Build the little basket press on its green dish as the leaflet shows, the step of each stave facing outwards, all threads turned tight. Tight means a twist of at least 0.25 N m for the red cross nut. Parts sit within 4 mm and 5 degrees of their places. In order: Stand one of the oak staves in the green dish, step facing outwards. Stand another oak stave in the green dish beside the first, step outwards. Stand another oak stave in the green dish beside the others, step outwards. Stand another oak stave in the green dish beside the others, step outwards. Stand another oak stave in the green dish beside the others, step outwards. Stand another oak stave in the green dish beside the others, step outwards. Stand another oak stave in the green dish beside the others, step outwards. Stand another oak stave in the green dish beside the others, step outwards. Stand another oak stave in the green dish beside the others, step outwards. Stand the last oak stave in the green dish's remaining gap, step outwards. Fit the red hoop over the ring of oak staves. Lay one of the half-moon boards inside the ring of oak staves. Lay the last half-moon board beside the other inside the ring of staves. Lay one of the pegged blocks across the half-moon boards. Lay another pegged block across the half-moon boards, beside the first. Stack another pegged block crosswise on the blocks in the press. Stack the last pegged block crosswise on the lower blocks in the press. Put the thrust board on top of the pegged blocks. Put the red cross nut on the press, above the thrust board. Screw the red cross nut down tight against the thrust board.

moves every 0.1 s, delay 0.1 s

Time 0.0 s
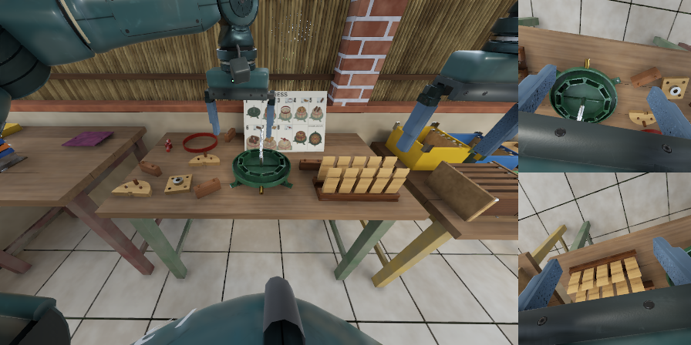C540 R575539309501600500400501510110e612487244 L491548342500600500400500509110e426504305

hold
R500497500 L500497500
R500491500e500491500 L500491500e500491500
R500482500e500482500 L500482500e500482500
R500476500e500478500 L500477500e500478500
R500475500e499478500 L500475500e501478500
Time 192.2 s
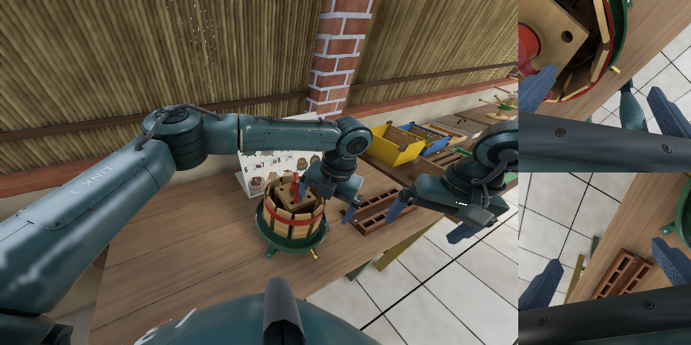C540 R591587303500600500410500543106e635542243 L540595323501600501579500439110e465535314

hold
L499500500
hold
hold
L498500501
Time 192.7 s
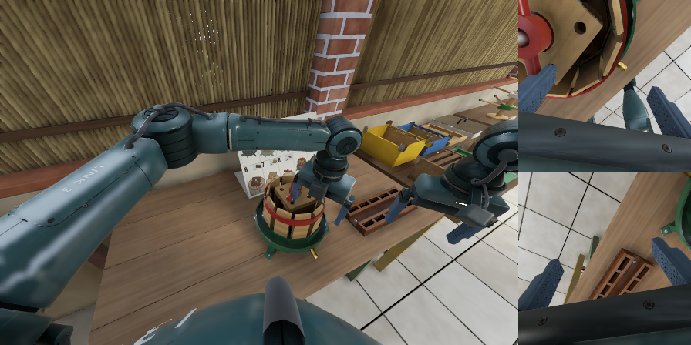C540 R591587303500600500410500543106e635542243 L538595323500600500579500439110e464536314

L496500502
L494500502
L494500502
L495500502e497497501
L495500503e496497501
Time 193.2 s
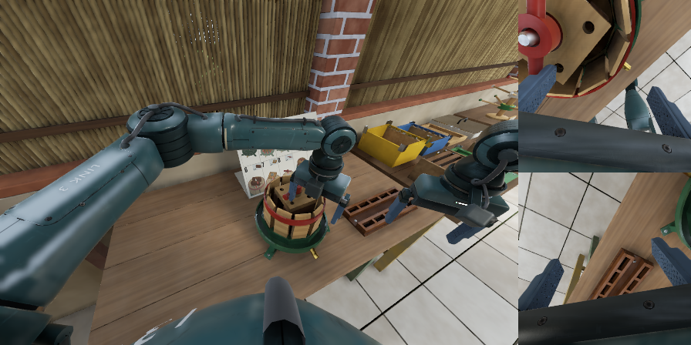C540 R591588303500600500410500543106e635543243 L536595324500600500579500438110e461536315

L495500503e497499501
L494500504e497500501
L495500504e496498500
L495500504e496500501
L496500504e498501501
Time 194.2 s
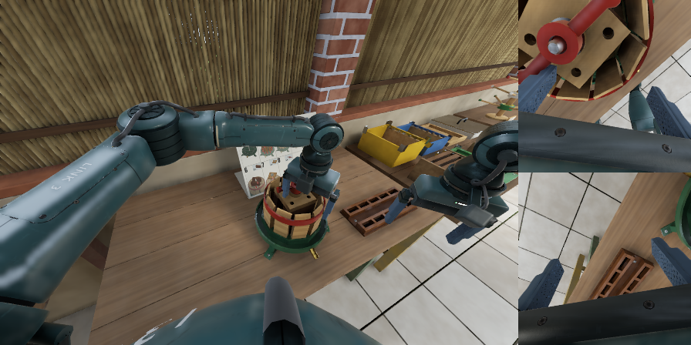C540 R591588303500600500410500543106e635543244 L532595328501600500579499438109e458535316

L495500508
L495500509
L495501510
L499500499
hold
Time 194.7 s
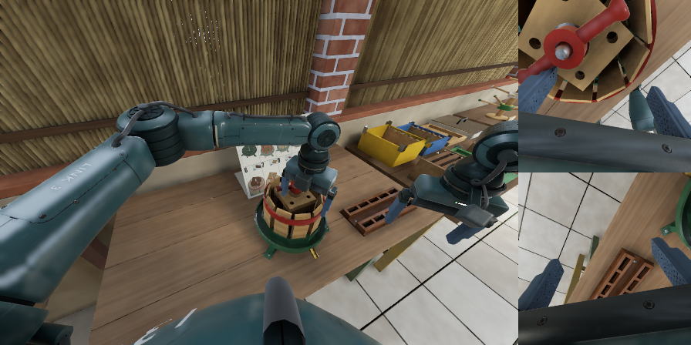C540 R591588303500600500410500543106e634543244 L531595328500600499579499439109e457536316

L498500501500500500500
hold
hold
hold
L500500498502499501500
L502499494
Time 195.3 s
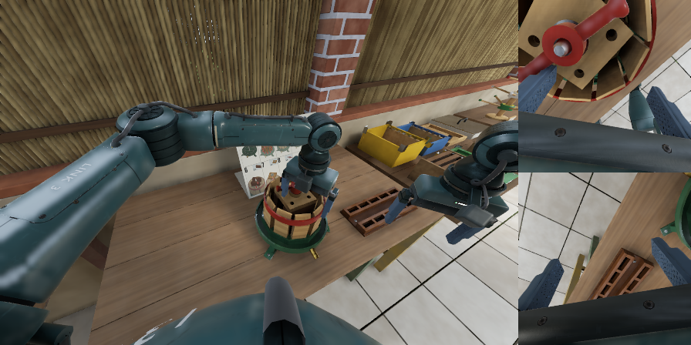C540 R591588303500600500410500543106e635543243 L531595328501600500579499439109e457535316

L504494493
L505490494
L504488497
L502487499
L498484500
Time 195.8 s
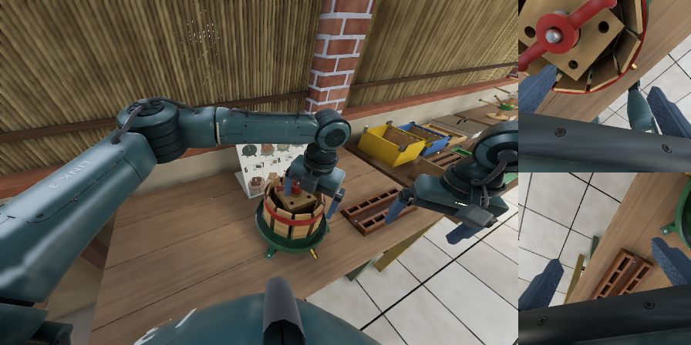C540 R591588303500600500410500543106e635543243 L533591326500600501579501439110e459533315

L494481499500499500500
L483486499500496500500e483488501
L470494499500493501500
L455499498500489500500
L444500496500486500500
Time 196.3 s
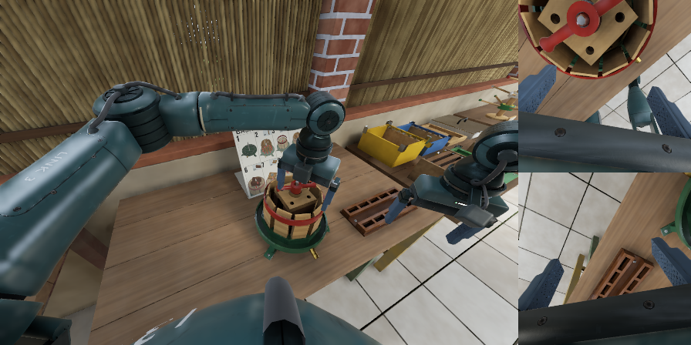C540 R591588303500600500410500543106e635542243 L523584325499600501584501446110e446529316

L438500496500485500500
L436500496499484501500e438498489
L435501496499484501500e438498483
L436500496500484501500e440500478
L435500496500484500500e441504472
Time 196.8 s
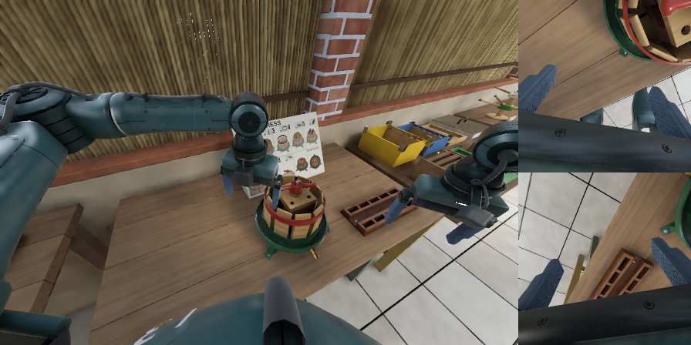C540 R591588303500600500410500543106e635542243 L489584323500600501596501472110e412529308

L434501496499484500500e443505466
L434501497499484501500e446506461
L436501497499484501500e451507457
L436502496500484501500e457509454
L437504496500485501500e462511452
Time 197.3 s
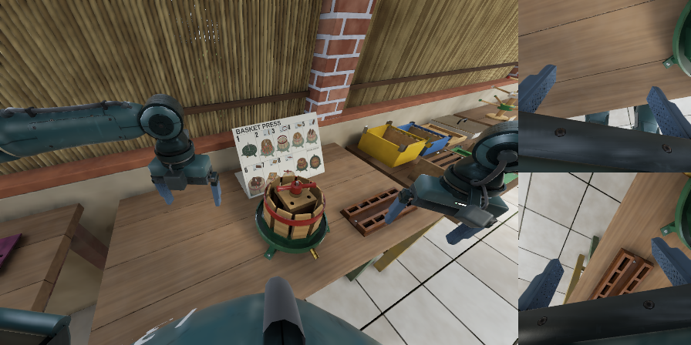C540 R591588303500600500410500543106e635542243 L453585321500600500600500503110e383532286

L443506497500486500500e471510455
L451507497499488500500
L465505498500492501500
L479503499500495501500
L491501500
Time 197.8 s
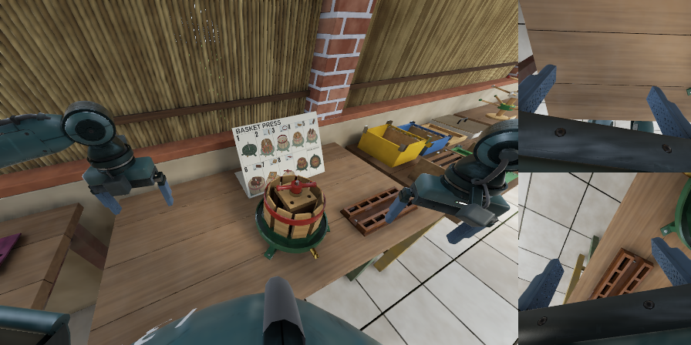C540 R591587303500600500410500543106e635542243 L427587319499600500597501524110e372537268

hold
hold
hold
hold
hold
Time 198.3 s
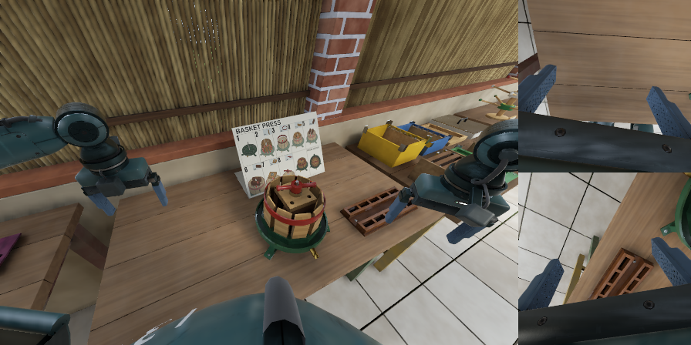C540 R591587303500600500410500543106e635542243 L426587319499600500597501525110e372537267

hold
hold
hold
hold
hold
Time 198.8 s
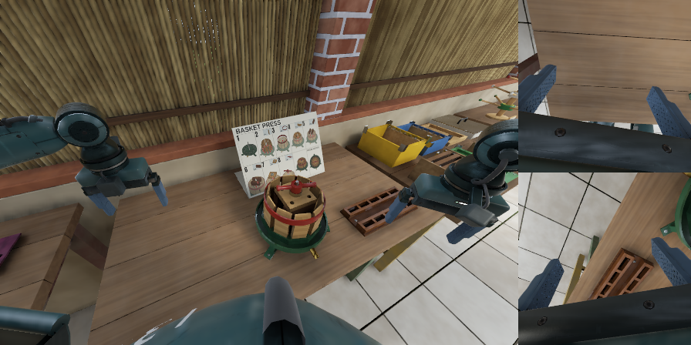C540 R591587303500600500410500543106e635542243 L426587319499600500597501525110e372537267

done
